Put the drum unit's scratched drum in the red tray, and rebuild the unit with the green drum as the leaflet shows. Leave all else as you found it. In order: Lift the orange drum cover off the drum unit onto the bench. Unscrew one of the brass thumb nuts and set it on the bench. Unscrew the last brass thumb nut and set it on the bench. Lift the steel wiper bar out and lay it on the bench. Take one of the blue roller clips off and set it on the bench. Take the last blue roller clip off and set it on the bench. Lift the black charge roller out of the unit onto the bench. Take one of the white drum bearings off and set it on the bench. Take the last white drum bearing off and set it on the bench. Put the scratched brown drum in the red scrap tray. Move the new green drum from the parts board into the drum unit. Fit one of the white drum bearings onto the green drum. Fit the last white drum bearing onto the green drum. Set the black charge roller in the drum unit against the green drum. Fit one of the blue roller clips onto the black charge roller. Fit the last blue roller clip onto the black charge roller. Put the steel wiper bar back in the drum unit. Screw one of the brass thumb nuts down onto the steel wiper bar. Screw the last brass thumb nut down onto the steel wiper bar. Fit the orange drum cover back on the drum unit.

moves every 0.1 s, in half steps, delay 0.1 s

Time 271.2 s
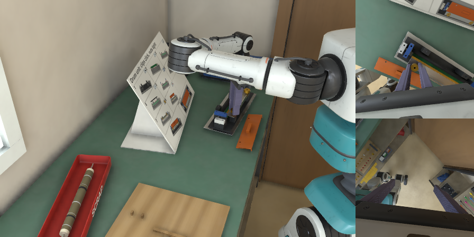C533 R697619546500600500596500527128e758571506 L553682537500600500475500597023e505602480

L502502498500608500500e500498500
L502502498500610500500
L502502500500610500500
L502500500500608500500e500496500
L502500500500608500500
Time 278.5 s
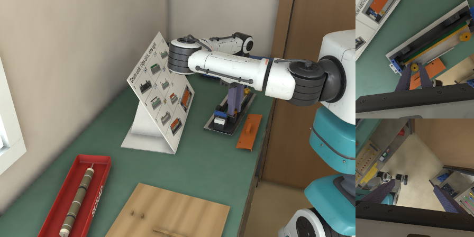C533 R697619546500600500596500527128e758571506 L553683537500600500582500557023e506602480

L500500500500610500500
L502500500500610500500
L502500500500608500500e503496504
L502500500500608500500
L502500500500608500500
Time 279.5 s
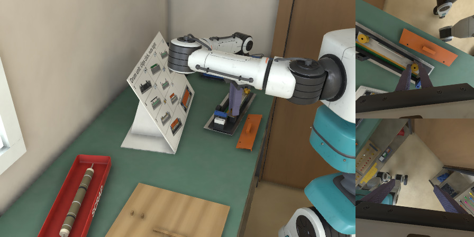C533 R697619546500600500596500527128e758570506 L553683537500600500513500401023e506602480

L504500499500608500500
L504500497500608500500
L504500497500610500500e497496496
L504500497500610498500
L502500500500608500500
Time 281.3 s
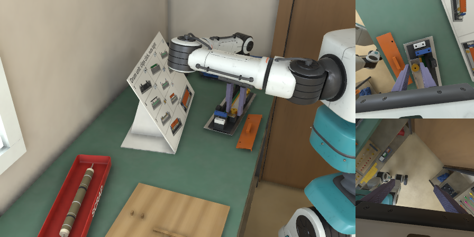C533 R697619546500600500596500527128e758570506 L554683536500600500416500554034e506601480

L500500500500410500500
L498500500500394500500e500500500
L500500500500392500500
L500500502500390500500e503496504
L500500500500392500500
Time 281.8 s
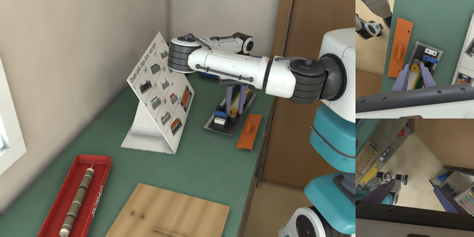C533 R697619546500600500596500527128e758570506 L554683536500600500401500483034e506601480

L500498500500392500500
L500498500500392498500
L500500500500392498500e500500500
L500500500500392500500
L500502500500392500500e503496504
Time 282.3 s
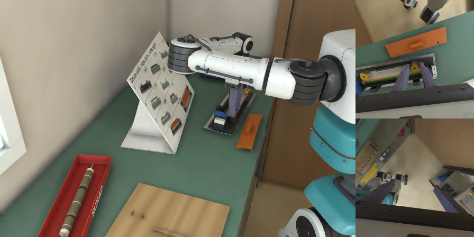C533 R697619546500600500596500527128e758570506 L554683537500600500454501411034e505602480

L500502500498392500500
L500498500500392500500
L500500500500392500500
L500500500500390500500e500498500
L500500500500390500500
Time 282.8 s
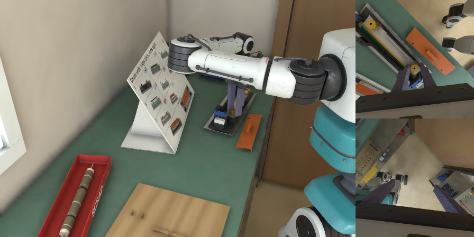C533 R697619546500600500596500527128e758570506 L554683537500600500559500420034e505602480

L500500500500392500500
L500500500500392498500e502498502
L500500500500392498500
L500500500500392500500
L500500498498392500500
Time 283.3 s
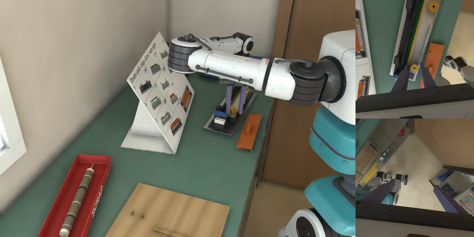C533 R697619546500600500596500527128e758571506 L554683537500600500600500509034e506602480

L500500500500392500500e500500502
L500500500500392500500
L500502500500392498500e500496498
L500502500500392500500
L500498500500392500500
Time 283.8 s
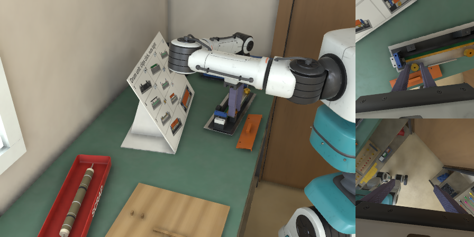C533 R698619546500600500596500527128e758571506 L554683536500600500545500589034e506602480

L502498500500392500500
L500500500500398500466e500498500
L500500500500430500500
L500500500500474500500
L500500500500534500500
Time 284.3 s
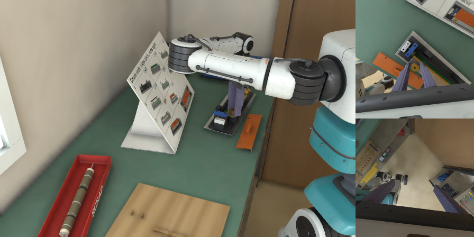C533 R697619546500600500596500527128e758571506 L554683537500600500458500591034e506602480

L500500500500584500500
L500500498500606500500
L500500498500608500500e500496498
L500500498500608500500
L500500500500608500500
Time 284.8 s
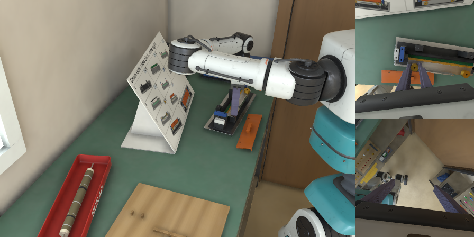C533 R698619546500600500596500527128e758571506 L554683537500600500525500597022e506602480

L500500500500608500500e498496498
L500500500500610500500
L500500500500610500500
L500500500500608500500
L500500500500608500500e502496502
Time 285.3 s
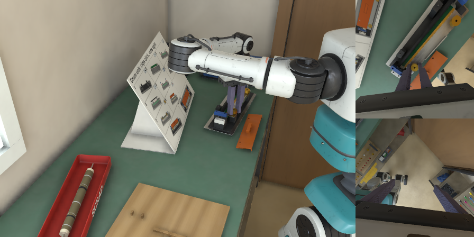C533 R697619546500600500596500527128e758570506 L553683536500600500596500529022e506602480

L502500500500608500500
L502500500500608500500
L502500500500608500500e500496502
L502500500500610500500
L502500500500610500500
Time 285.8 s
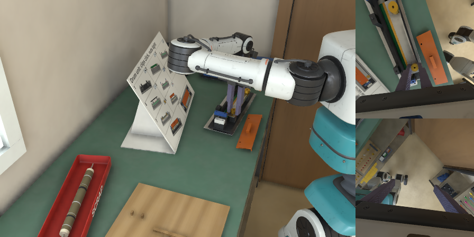C533 R697619546500600500596500527128e758571506 L553683537500600500575500434022e506602480

L504500499500608500500
L504500499500608500500e500496500
L504500499500608500500
L504500499500608500500
L504500497500610500500e500496500
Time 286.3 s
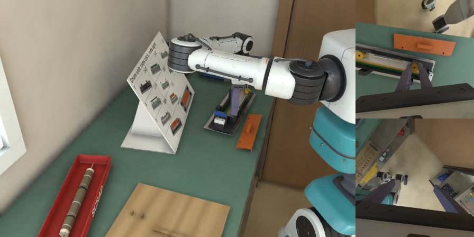C533 R697619546500600500596500527128e758571506 L553683537500600500484500401022e506601480

L504500497500610500500
L504500497500608500500
L504500497500608498500
L504500497500608498500e500498498
L502500498500610500500
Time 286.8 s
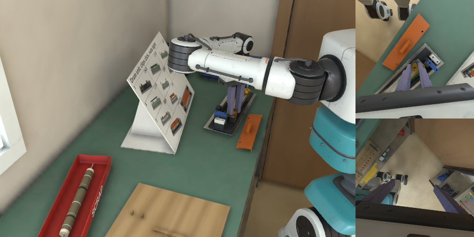C533 R697619546500600500596500527128e758571506 L553683537500600500407500462022e506602480

L502500498500610500500
L502500498500602500512e500498500
L502500498500568500500
L502500498500532500500
L500500498500512500500
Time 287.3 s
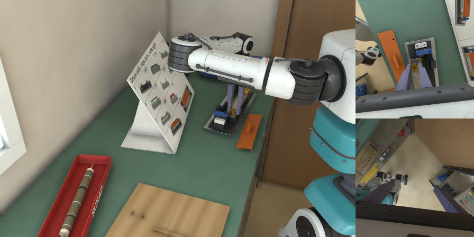C533 R697619546500600500596500527128e758571506 L553683537500600501411500546022e506601480

hold
L500500500
hold
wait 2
L500500500500454500500
L500500500500408500500e503498504
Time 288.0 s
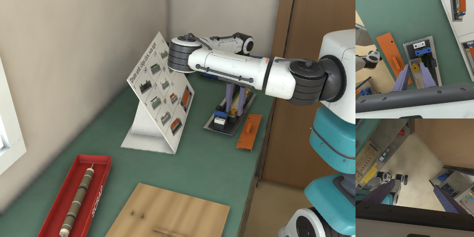C533 R697619546500600500596500527128e758571506 L554683537500600500416500554034e506601480

L500500500500392500500
L500500500500392500500
L500500500500392498500e500498498
L500500500500392500500
L498500500500392500500
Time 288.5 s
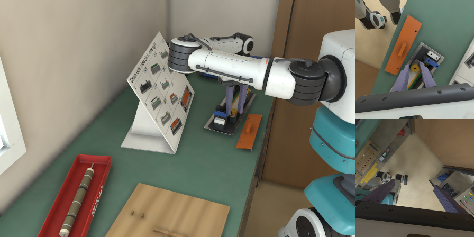C533 R697619546500600500596500527128e758571506 L554683536500600500404500473034e506601480

L500500500500392500500
L500500500500392500500e500496502
L500500500500392500500
L500500500500392500500
L500502500500392500500
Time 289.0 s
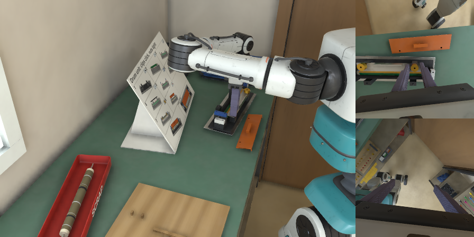C533 R697619546500600500596500527128e758570506 L554683537500600501482501402034e506601480

L500500500500392500500e500500500
L500500500500390500500
L500500500500390498500
L500500500500392498500e502498502
L500500500498392500500
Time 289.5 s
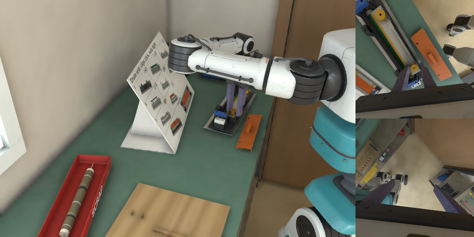C533 R698619546500600500596500527128e758570506 L554683537500600501575500434034e505602480

L502498500500392500500
L500500500500392500500
L498500500500392500500e500496500
L500500500500392500500
L502500500500392498500
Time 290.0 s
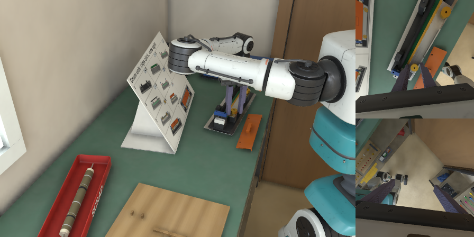C533 R697619546500600500596500527128e758571506 L553683537500600500596500529034e506602480

L500500500500392498500
L498500500500392500500e500498500
L500500500500392500500
L502500500500392500500
L500500500500392500500e500498500
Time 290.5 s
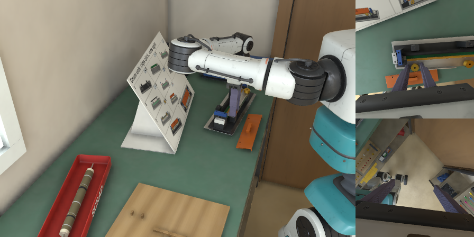C533 R697619546500600500596500527128e758571506 L554683537500600500526500597034e506602480

L500500500500398500466
L500500500500430500500
L500502500500474500500
L500500500500534500500
L500500498500582500500
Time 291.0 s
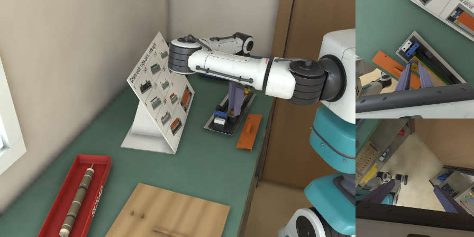C533 R697619546500600500596500527128e758571506 L554683537500600500456500590023e506602480

L500500498500604500500e500496498
L500500498500608500500
L502500498500608500500
L502500498500606500500e500496500
L502500498500606500500
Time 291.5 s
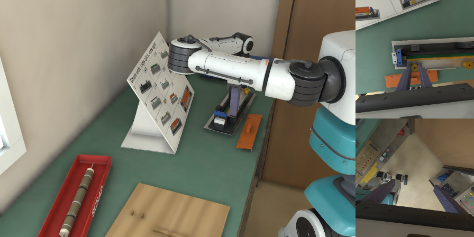C533 R697619546500600500596500527128e758571506 L553683537500600500543500590022e506602480

L502500500500608500500
L502500500500608500500
L502500500500606500500e503496504
L502500500500606500500
L502500500500608500500
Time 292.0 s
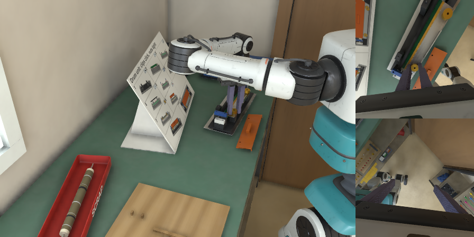C533 R697619546500600500596500527128e758571506 L553683537500600500598500522022e506602480

L502500500500608500500
L502500500500606500500e503496504
L502500500500606500500
L502500500500608500500
L502500500500608500500e500500502
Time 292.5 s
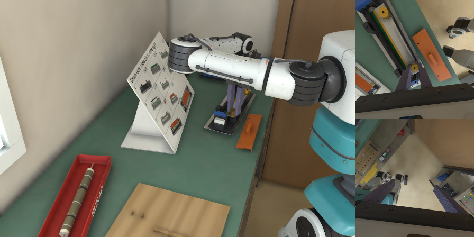C533 R697619546500600500596500527128e758571506 L553683537500600500564500423022e506602480

L502500500500606500500
L502500500502606500500
L502500500502608500500e500496498
L502500498500608500500
L502500498500606500500
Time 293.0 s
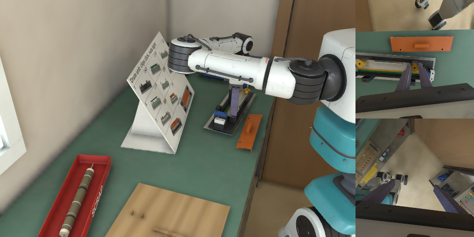C533 R697619546500600500596500527128e758571506 L553683537500600500469500405022e506601480

L502500498500608500500
L502500498500608500500e500496500
L502500498500608500500
L502500500500602500500
L502500500500566500500
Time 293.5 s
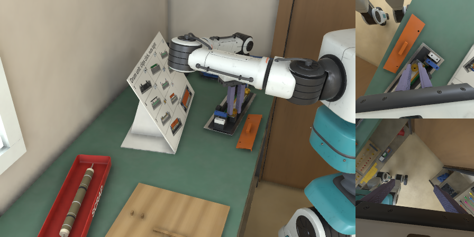C533 R697619546500600500596500527128e758570506 L553683537500600500406500465022e506601480

hold
hold
hold
L502498502500504498511
hold
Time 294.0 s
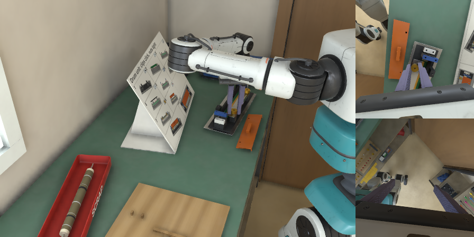C533 R697619546500600500596500527128e758571506 L553683536500600500400500502023e506601480

hold
hold
L500498500
hold
hold
hold
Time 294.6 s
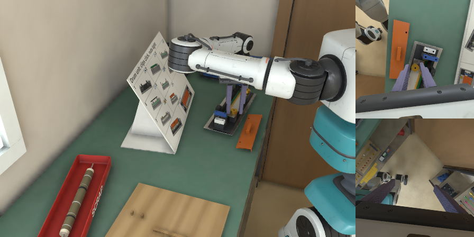C533 R698619546500600500596500527128e758571506 L554683537500600500400500503034e506601480

L500486500
L500472498500494500500
L505468493500464498500e499482494
L514472488497430496500
L518482485495414497500
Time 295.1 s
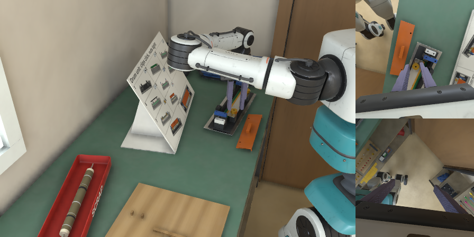C533 R697619546500600500596500527128e758571506 L554678536501600500400501492034e505599479

L520490481495410497500
L520496481493408497500e497496494
L518500483493406495500e497494492
L518502485493408495500
L516502486492408497500
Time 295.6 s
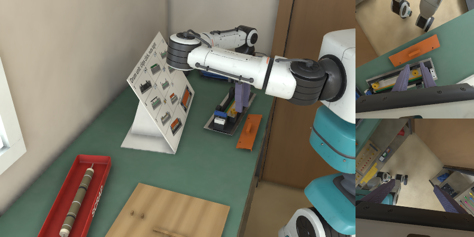C533 R698619546500600500596500527128e758571506 L560675531506600498447502415034e505598478

L516506484490408497500
L516508486490408497500e500500498
L514512488488408498500e500500500
L513516490488408498500e497502496
L511520490486408498500e500504500
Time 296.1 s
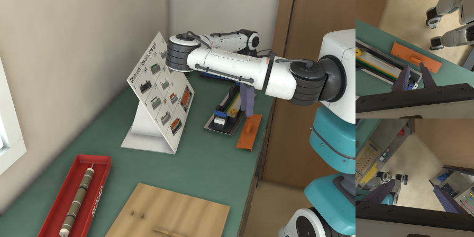C533 R698619546500600500596500527128e758571506 L564678527511599496531493405034e504599477

L509522493486408498500
L507526493486408500500
L503530495486414500500
L502528498490440499500
L502524500494468499500
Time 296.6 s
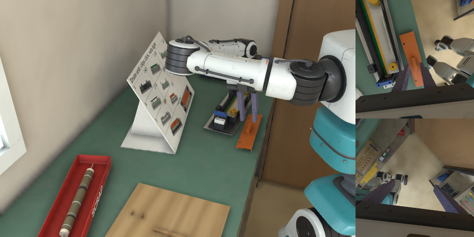C533 R697619546500600500596500527128e758571506 L566685525516599494590483459034e504601476

hold
L500504500500498500500
hold
hold
L502508500
L504518499
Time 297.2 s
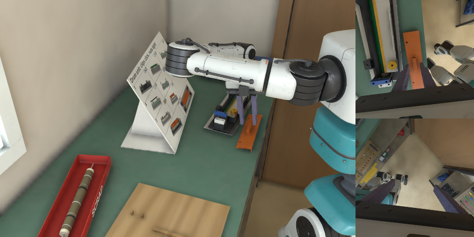C533 R697619546500600500596500527128e758571506 L566687525517598494593482467034e504603477

L504526499
L504528497
L504522497e503504508
L502512500e503498506
L500504502
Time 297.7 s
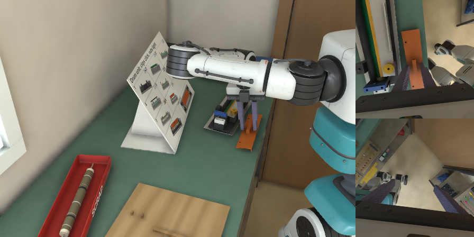C533 R697619546500600500596500527128e758571506 L567693525517598494593482467034e505605478

hold
hold
L500500500500500500466
hold
hold
hold
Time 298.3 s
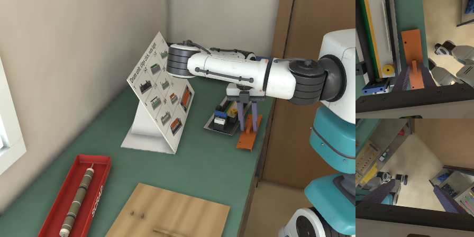C533 R697619546500600500596500527128e758571506 L567694525517598494593482467025e505605478

hold
hold
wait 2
L500488500
L500472500
L500446500
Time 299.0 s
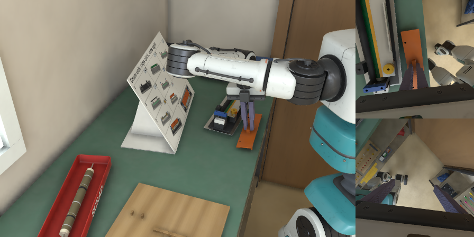C533 R697619546500600500596500527128e758571506 L567692525517598494593482467010e505604478

L498426502500502502500
L491420520501504506500
L483426539501504508500
L473450566503506510500e517472534
L466476586506508511500e525476547
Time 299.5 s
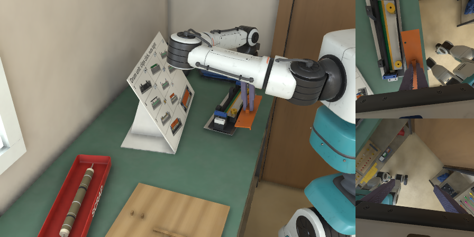C533 R697619546500600500596500527128e758571506 L564673531512599495593487465010e505598478

L461492594506508513500
L459498595506506513500
L462506590506506511500
L468512577505504509500
L479520551
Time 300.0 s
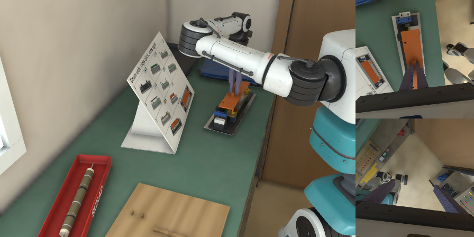C533 R697619546500600500596500527128e758571506 L554672555502600498591498458010e513595492

L489526526503502504500
L497526508
L498518502e500502500
L498510500e500498500
L500504500
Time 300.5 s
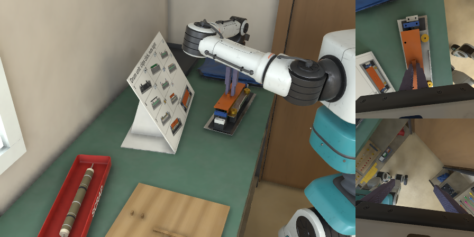C533 R697619546500600500596500527128e758571506 L552678561499600500590500457010e516597497

hold
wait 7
L500500498
L500502498502500498500
L500506500
L502508500
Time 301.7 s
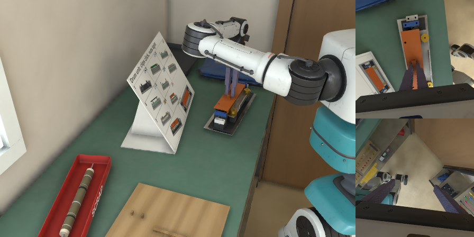C533 R698619546500600500596500527128e758571506 L552678561500600500590500457010e516597496

L502508500
L500508500
hold
hold
L500508500
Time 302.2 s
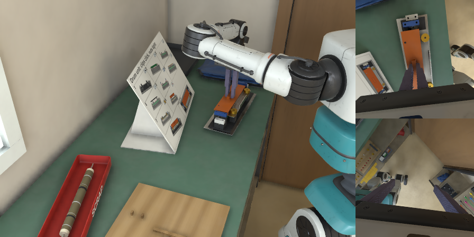C533 R698619546500600500596500527128e758571506 L553680561500600500590500457010e516598496

L500514500
L500520500
L500524500
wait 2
L500516500
L500510500
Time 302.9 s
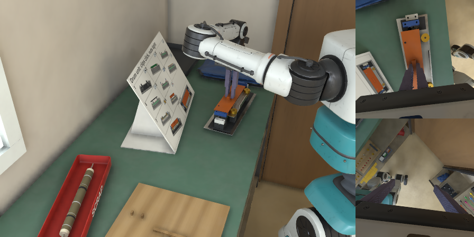C533 R698619545500600500596500527128e758571506 L552680561500600500590500457010e516599497

L500502500
L500496500
L500494500
hold
hold
L500494500500500500523
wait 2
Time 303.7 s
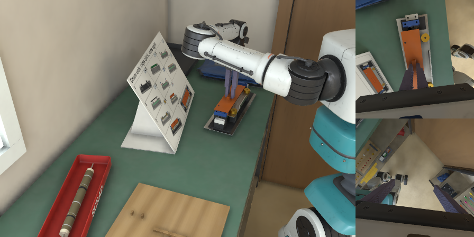C533 R697619546500600500596500527128e758571506 L552680561500600500590500457010e516599496

hold
hold
hold
L500496500
L502486500
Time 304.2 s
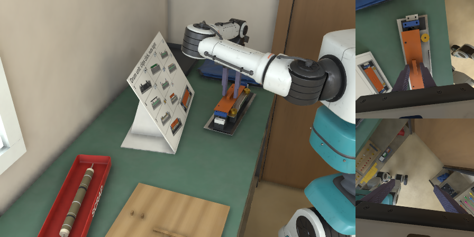C533 R697619546500600500596500527128e758571506 L552679561500600500590500457033e516598496

L502468500500500500526
L500448498e499474494
L501430492e499464490
L506418483e496462484
L508422473e493464479
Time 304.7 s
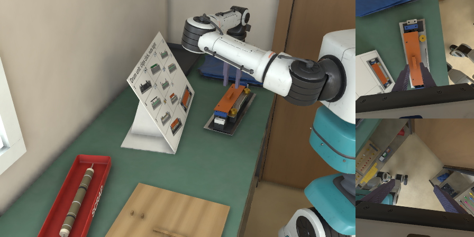C533 R697619546500600500596500527128e758571506 L553666559500600500590500457044e515593495

L511434462
L511454464
L509472475
L504486483
hold
